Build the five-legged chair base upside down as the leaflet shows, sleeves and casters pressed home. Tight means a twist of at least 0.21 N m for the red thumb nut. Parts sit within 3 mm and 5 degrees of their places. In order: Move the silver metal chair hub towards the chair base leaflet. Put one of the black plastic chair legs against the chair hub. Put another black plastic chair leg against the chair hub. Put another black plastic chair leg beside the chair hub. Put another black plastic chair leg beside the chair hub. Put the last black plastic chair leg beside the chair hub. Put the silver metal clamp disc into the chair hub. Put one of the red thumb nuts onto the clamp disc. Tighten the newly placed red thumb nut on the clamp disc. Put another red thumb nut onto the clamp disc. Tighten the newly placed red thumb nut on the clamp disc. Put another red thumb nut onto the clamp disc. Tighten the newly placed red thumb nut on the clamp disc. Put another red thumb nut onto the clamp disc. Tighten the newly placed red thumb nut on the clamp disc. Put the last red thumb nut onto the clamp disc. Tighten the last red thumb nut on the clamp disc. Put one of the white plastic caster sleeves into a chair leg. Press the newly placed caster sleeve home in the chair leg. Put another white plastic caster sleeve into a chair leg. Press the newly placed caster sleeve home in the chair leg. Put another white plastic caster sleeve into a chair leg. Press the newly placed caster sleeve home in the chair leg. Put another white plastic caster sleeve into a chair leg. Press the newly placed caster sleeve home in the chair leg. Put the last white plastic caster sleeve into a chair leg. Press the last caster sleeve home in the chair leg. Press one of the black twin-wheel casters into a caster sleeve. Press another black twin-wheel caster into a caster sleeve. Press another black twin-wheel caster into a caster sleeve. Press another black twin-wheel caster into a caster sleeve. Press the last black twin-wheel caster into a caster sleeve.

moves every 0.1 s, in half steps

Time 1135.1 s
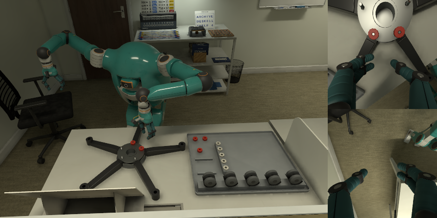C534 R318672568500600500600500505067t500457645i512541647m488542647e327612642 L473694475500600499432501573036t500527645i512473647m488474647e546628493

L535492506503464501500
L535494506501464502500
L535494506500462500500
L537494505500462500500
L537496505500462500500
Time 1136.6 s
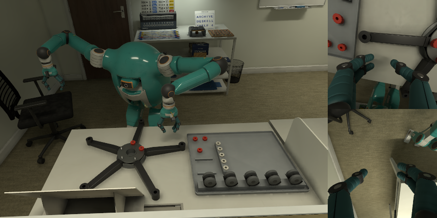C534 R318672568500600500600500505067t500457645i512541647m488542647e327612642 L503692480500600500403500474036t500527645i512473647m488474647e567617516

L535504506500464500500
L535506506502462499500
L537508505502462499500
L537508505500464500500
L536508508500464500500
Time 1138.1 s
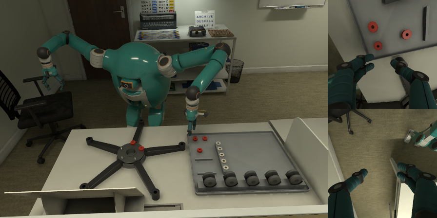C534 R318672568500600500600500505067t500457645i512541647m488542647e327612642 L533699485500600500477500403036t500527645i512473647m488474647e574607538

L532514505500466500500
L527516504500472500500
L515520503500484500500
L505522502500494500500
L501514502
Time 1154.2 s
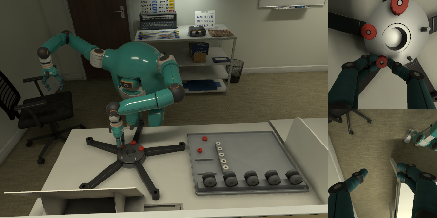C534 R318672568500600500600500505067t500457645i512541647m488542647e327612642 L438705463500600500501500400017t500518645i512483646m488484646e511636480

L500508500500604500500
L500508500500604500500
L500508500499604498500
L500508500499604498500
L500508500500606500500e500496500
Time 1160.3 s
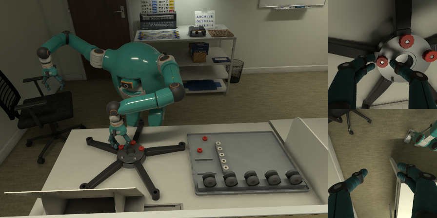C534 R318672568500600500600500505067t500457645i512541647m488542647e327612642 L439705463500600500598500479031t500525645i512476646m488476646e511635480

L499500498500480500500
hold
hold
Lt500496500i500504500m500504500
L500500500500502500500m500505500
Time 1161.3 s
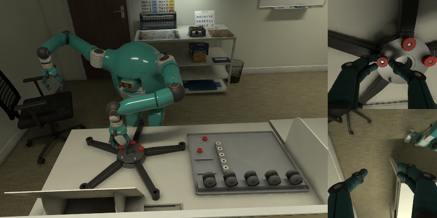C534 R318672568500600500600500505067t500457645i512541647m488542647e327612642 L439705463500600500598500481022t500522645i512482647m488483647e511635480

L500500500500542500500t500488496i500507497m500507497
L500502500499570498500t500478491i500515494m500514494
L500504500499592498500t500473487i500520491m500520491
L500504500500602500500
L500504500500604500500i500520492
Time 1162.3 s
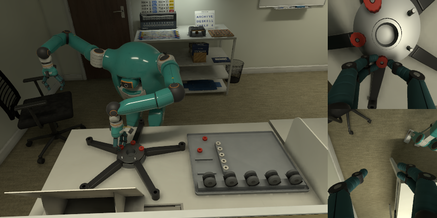C534 R318672568500600500600500505067t500457645i512541647m488542647e327612642 L438705463500600500462500408017t500518644i512483646m488485646e511636480

L500508500500606500500
L500508500500604500500
L500508500499604498500e497496499
L500508500499604498500
L500508500500606500500
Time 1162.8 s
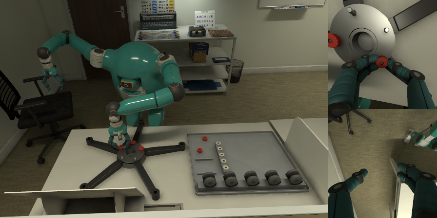C534 R318672568500600500600500505067t500457645i512541647m488542647e327612642 L438705464500600500402500481017t500518644i512483646m488485646e510635480

L500508500500606500500
L500508500500606500500
L500508500500606500500
L500508500498606501500
L500508500498606501500e500498500
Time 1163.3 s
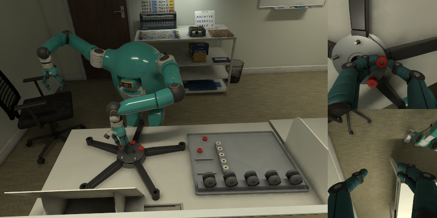C534 R318672568500600500600500505067t500457645i512541647m488542647e327612642 L439705464500600500431500573017t500518644i512483646m488485646e511636480

L500508500500606500500e497496499
L500508500500604500500
L498508501500604500500
L498508501499606498500
L498508501499606498500
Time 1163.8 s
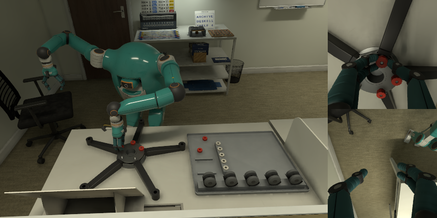C534 R318672568500600500600500505067t500457645i512541647m488542647e327612642 L439705464500600499524500597017t500518644i512483646m488485646e511635480

L498508501502606499500
L501508502502604499500
L501508502500604500500e500498500
L499508503499598498500
L499508503501562497500
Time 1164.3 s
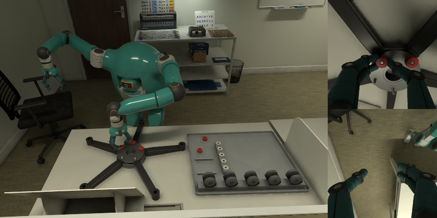C534 R318672568500600500600500505067t500457645i512541647m488542647e327612642 L439705463500600499592500540017t500518644i512484646m488485646e511635480

L499508503502522499500
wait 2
L499506503t500487495i500510496m500510496
L499502503502498499500t500501500i500501500m500501500
L499500503502496499500t500502500i500499500m500499500
L499498503500488500500t500502500i500498500m500498500
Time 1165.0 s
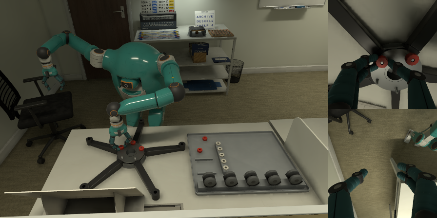C534 R318672568500600500600500505067t500457645i512541647m488542647e327612642 L439705463500600500593500536020t500520645i512482646m488484646e511635480

L499498503501452502500t500503500i500496500m500497500
L498498501501414502500i500497500m500497500
L500500500500396500500
L500500500500394500500t500499500i500498500m500498500
L498500501501394502500t500501500i500498500m500497500e500494500
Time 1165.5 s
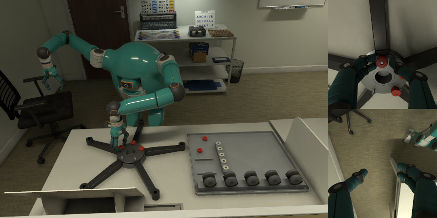C534 R318672568500600500600500505067t500457645i512541647m488542647e327612642 L439705464500600500544500590027t500523645i512479646m488480646e511635480

L498500501501394502500m500497500
L499500498500394500500t500502501i500498501
L500500500500394500500
L498500501501394502500m500499500
L499500498501394502500
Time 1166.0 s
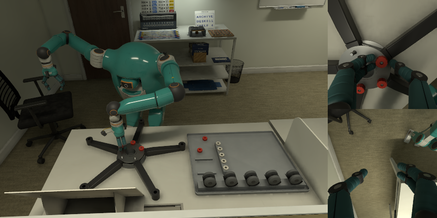C534 R318672568500600500600500505067t500457645i512541647m488542647e327612642 L438705464500600500447500585031t500525645i512476647m488477646e511635480

L499500498500394500500e497496499
L499500498500392500500
L499500498501394502500
L500500500501394502500
L500502500500394500500
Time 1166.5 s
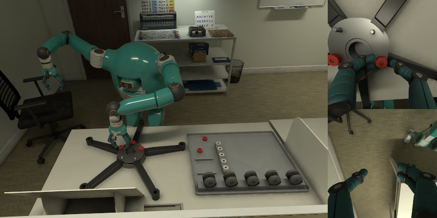C534 R318672568500600500600500505067t500457645i512541647m488542647e327612642 L438705463500600500400500500032t500525646i512476647m488476646e511635480

L499500498500394500500e496496500
L501500497501392502500
L502500499501392502500
L502502499502394499500
L500500500500394500500
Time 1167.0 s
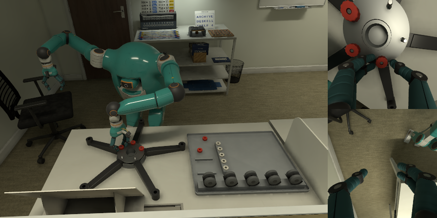C534 R318672568500600500600500505067t500457645i512541647m488542647e327612642 L438705463500600500447500415032t500525646i512476647m488476646e510635480

L500500500500394500500e500496500
L500500500501394502500
L500500500501394502500
L503500501500394500500
L503500501500394500500
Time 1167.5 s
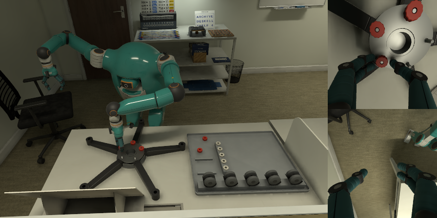C534 R318672568500600500600500505067t500457645i512541647m488542647e327612642 L439705463500600500543500410032t500525646i512476647m488476646e510635480

L500500500501402502500e500496500
L500500500501438502500
L500500500500478500500
hold
hold
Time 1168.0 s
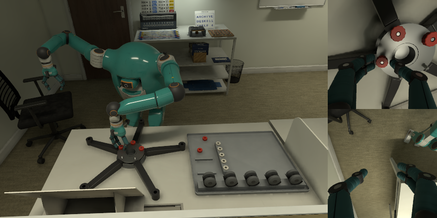C534 R318672568500600500600500505067t500457645i512541647m488542647e327612642 L439705463500600500580500440032t500525646i512476647m488476646e511635480

Lt500496500i500505500m500503500
L500498500500502500500t500495500i500506500m500504501
L501498502500504500500t500495500i500506500
Lt500495500i500506500m500505500
L500500500500504500500t500499500i500506500m500506500
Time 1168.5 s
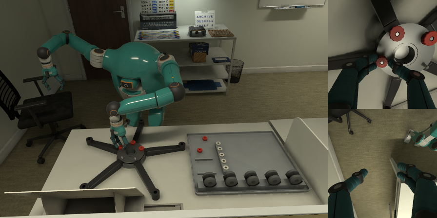C534 R318672568500600500600500505067t500457645i512541647m488542647e327612642 L439705463500600500579500438021t500520646i512482647m488481647e511635480

L498500501500510500500i500501500m500506500
L498500501500526500500t500498499i500503499m500501499
L500500500500544500500t500482494i500513495m500510496
L500502500500570500500t500469485i500523490m500520491
L499502498499594498500i500523490m500520491
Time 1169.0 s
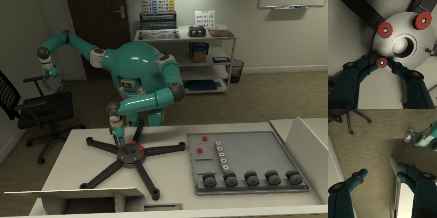C534 R318672568500600500600500505067t500457645i512541647m488542647e327612642 L439705463500600500545500411017t500518645i512484647m488484646e511635480

L498504501499606498500t500470484i500524489m500521490
L498506501500608500500t500469483i500526488m500523489
L498506501500608500500t500468482i500527487m500524489
L498508501499608498500t500465478i500529485m500526487e497496499
L498510501499608498500t500464477i500531484m500528486
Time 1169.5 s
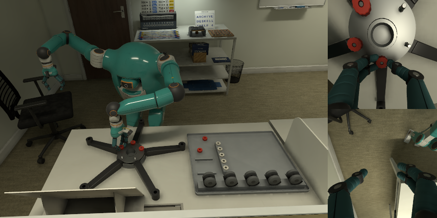C534 R318672568500600500600500505067t500457645i512541647m488542647e327612642 L438705463500600500447500415016t500517645i512484647m488484646e510635480

L498510501500608500500
L499512503500608500500
L499512503500608500500
L499512503499610498500
L499512503499610498500
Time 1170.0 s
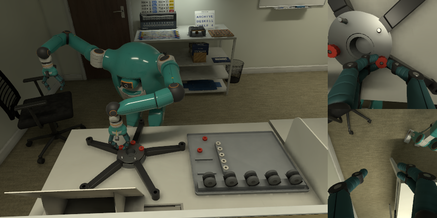C534 R318672568500600500600500505067t500457645i512541647m488542647e327612642 L438705463500600499400500502016t500517645i512484647m488484646e510635480

L501512502500608500500e500500500
L501512502500608500500e503498501
L501512502500608500500e503502501
L501512502502602499500e500506500
L500512500502564499500e500506500
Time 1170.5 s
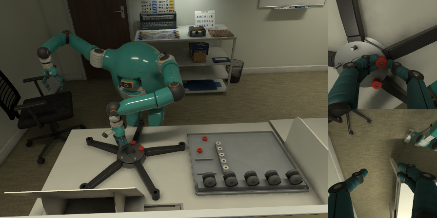C534 R318672568500600500600500505067t500457645i512541647m488542647e327612642 L438705464500600500443500582016t500517644i512484647m488484646e510635480

hold
hold
hold
L500510500500512500500
L500508500500522500500
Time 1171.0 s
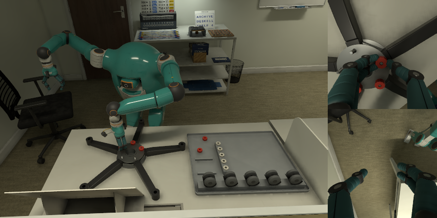C534 R318672568500600500600500505067t500457645i512541647m488542647e327612642 L438705464500600499451501587016t500517644i512484647m488484646e510635480

L500508500503524501500
L500506500503524501500
L500506500500516500500
hold
Lt500465479
L500506500
Lt500473486i500524489m500522490
Lt500490496i500509497m500508497
Lt500501500i500499500m500499500
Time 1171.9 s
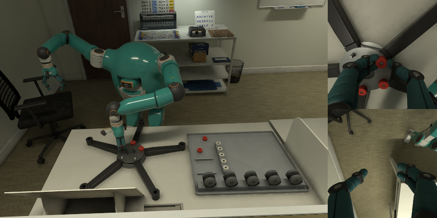C534 R318672568500600500600500505067t500457645i512541647m488542647e327612642 L438705464500600499463500593018t500518645i512483647m488483646e510635480

Lt500502500i500498500m500498500
Lt500503500i500498500m500497500
Lt500503500i500497500m500496500
Lt500508500i500492499m500493500
Lt500506500i500491499m500492500
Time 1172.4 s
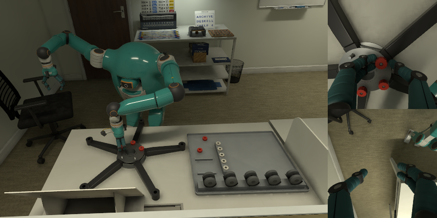C534 R318672568500600500600500505067t500457645i512541647m488542647e327612642 L438706464500600500463500593031t500525645i512477646m488477646e510635480

Lt500504501m500495501
Li500498500m500499500
Lm500499501
L500498500i500502500
L499494498
hold
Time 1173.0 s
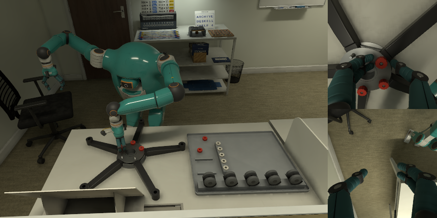C534 R318672568500600500600500505067t500457645i512541647m488542647e327612642 L438705464500600500463500593036t500527646i512474646m488473647e510635480

L500496500
L501488502m500501500
L500476500
L500468500
L500466500
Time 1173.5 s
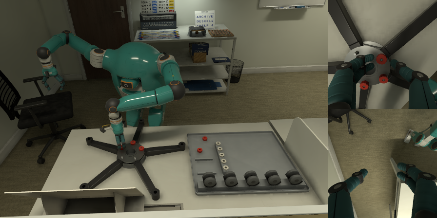C534 R318672568500600500600500505067t500457645i512541647m488542647e327612642 L438700464500600500463500593036t500527646i512474646m488474647e511632480

L500478500
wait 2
L500500500
hold
L505498502500496500500
L518498504500486500500
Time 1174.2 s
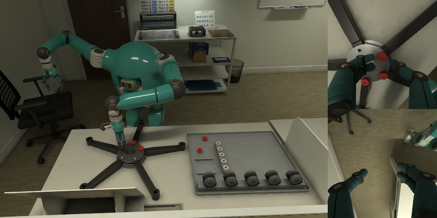C534 R318672568500600500600500505067t500457645i512541647m488542647e327612642 L439697464500600500461500592036t500527646i512474646m488474647e511631480

L533496507500476500500
L544494510500468500500
L549492510501466502500
L550492509501464502500
L551492511502464499500
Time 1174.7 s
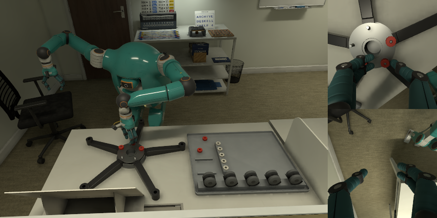C534 R318672568500600500600500505067t500457645i512541647m488542647e327612642 L452695467499600500434500575036t500527646i512474646m488474647e523629482

L551494511502464499500
L551494511500464500500e546484518
L550492509500464500500e545480521
L549492510502464499500
L549492510502462499500
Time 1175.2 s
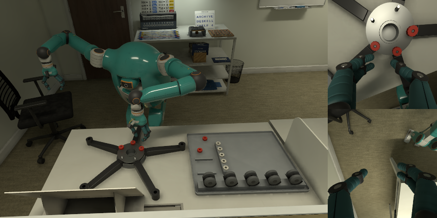C534 R318672568500600500600500505067t500457645i512541647m488542647e327612642 L466693470500600500412500548036t500527646i512474646m488474647e536625488

L551496511500464500500
L550492509500464500500
L551494511500464500500
L551496511500464500500
L550498512502464499500
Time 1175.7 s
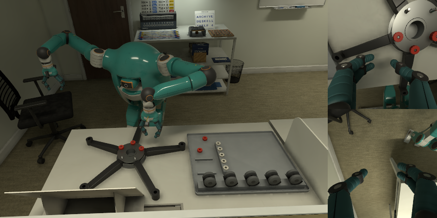C534 R318672568500600500600500505067t500457645i512541647m488542647e327612642 L480692472500600500401500515036t500527646i512474646m488474647e549622496

L549498510502464499500
L550498509500464500500
L551498511500464500500
L551500511500464500500
L551500511500464500500
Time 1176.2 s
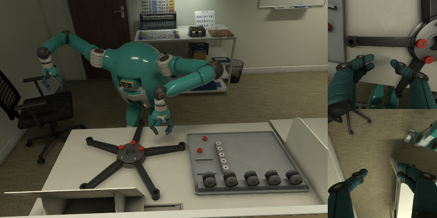C534 R318672568500600500600500505067t500457645i512541647m488542647e327612642 L492692475500600500401500484036t500527646i512474646m488474647e560619506

L550502509500464500500
L549502510500464500500
L551504511502464499500
L551504511502464499500
L550504512500464500500
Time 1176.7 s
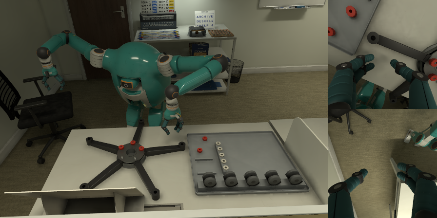C534 R318672568500600500600500505067t500457645i512541647m488542647e327612642 L508692478500600500415500448036t500527646i512474646m488474647e568616517

L550506512500464500500
L550508509500464500500
L550508509500464500500
L550508509500464500500
L551508511500464500500
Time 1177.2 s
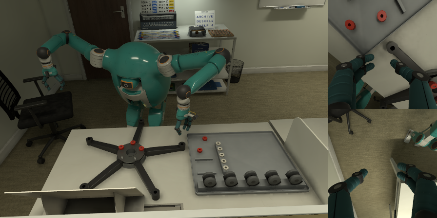C534 R318672568500600500600500505067t500457645i512541647m488542647e327612642 L522694481500600500438500422036t500527646i512474646m488474647e573612529

L551508511500464500500e513494541
L551510511500464500500
L549510510500464500500
L551510511500464500500
L550510509500464500500
